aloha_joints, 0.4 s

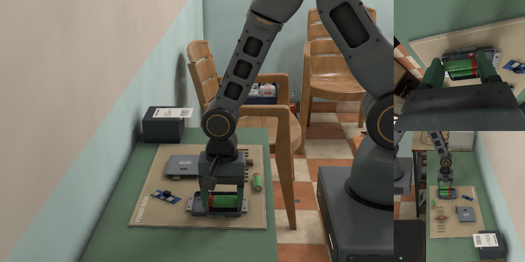R joints 7 25 132 0 23 -95, 388 -38 49, 0 0 -100, 100 -2 0, 64. Torso joints 521. Base. Camera 332 907 620, 10 -91 -40, -99 -10 -4
[0.116, 0.439, 2.301, -0.002, 0.402, -1.666, 0.68, 0.521, 0.000, 0.000, 0.000]

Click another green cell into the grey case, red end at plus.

[0.113, 0.453, 2.300, -0.005, 0.389, -1.679, 0.57, 0.521, 0.000, 0.000, 0.000]
